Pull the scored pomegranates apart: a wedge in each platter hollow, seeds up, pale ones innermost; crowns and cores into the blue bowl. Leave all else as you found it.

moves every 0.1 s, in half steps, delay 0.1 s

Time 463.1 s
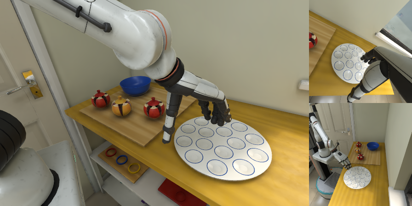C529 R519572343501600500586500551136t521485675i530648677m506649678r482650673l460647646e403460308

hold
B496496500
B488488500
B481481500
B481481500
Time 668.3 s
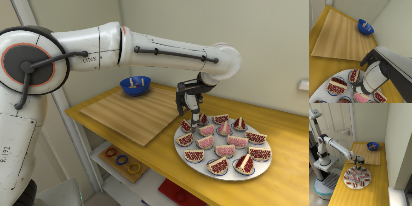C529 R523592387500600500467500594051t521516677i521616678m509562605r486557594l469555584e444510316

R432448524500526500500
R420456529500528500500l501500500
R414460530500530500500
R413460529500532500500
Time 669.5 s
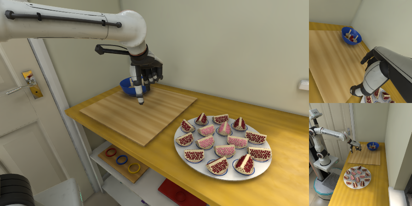C529 R483570403500600500520500598067t521506677i521627678m509562605r486557594l470555584e406498299

hold
hold
hold
hold
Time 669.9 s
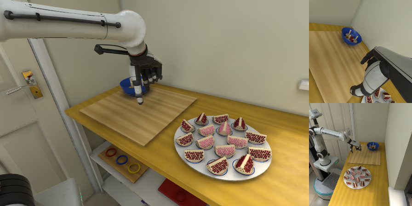C529 R483570403500600500519500598067t521506677i521627678m509562605r486557594l470555584e406498299

hold
hold
hold
hold
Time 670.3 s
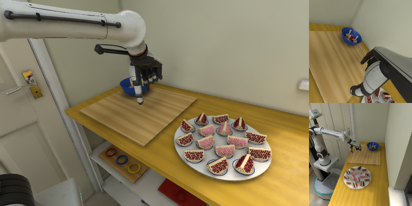C529 R483570403500600500519500598067t521506677i521627678m509562605r486557594l470555584e406498299

done
